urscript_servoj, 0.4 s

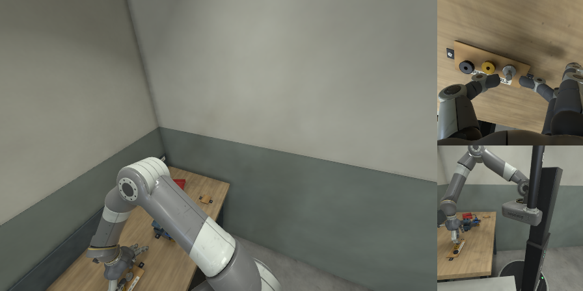R joints -26 52 24 105 -42 36 96, 423 382 49, -3 3 -100, 83 -56 -4, 35, tips 0 -31 158, 30 114 166, 0 27 160, -30 111 168. Torso joints 899. Base. Camera 18 115 937, 73 -39 -56, -47 -88 0
servoj([-0.4551, 0.9057, 0.4146, 1.8268, -0.7349, 0.6203, 1.6719])
rq_move(197)
set_thumb([0.000, -0.031, 0.158])
set_index([0.030, 0.114, 0.166])
set_middle([0.000, 0.027, 0.160])
set_ring([-0.030, 0.111, 0.168])
set_torso([0.899])
set_base([0.000, 0.000, 0.0000])

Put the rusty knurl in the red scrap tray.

servoj([-0.4526, 0.8979, 0.4182, 1.8294, -0.7322, 0.6265, 1.6673])
rq_move(189)
set_thumb([0.000, -0.032, 0.158])
set_index([0.030, 0.123, 0.158])
set_middle([0.000, 0.030, 0.160])
set_ring([-0.030, 0.124, 0.157])
set_base([0.000, 0.000, 0.0004])
